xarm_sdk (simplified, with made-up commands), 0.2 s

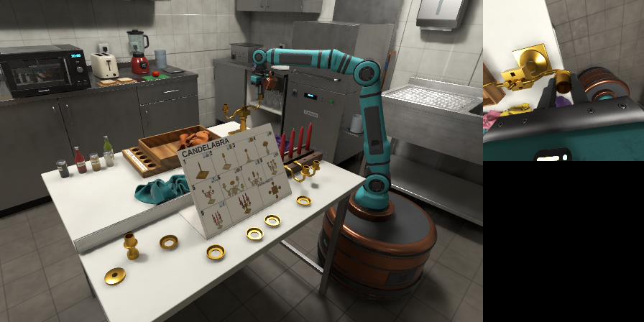R 766 149 217, 0 -2 -100, -26 -97 2, 28. Base. Camera -102 1548 663, 51 -72 -47, -81 -59 2
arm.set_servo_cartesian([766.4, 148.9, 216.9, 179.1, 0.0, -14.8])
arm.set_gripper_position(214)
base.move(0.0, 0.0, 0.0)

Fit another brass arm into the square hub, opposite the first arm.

arm.set_servo_cartesian([766.2, 148.8, 210.6, 179.2, 0.0, -14.8])
arm.set_gripper_position(0)
